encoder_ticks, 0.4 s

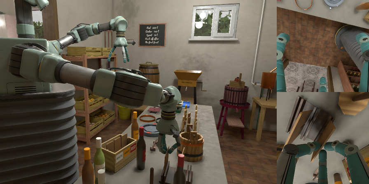R joints 77 47 -95 84 -124 89 54, 537 -323 120, 0 0 -100, -74 67 0, 9, tips 0 -15 144, 10 6 143, -10 6 143. L joints 122 39 -106 77 -111 125 -98, 540 285 474, 0 0 -100, 0 -100 0, 142, tips 0 82 147, 71 -41 147, -71 -41 147. Torso joints 411. Base. Camera 124 -932 536, 40 89 -22, 91 -41 2
2928,2586,970,3003,642,3062,2661,9,0,-15,144,10,6,143,-10,6,143,3441,2491,842,2921,784,3473,938,142,0,82,147,71,-41,147,-71,-41,147,411,0,0,2048

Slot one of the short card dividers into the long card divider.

2917,2584,972,2996,640,3051,2663,6,0,-11,147,9,5,147,-8,5,147,3441,2491,842,2922,784,3473,938,142,0,82,147,71,-41,147,-71,-41,147,411,0,0,2048
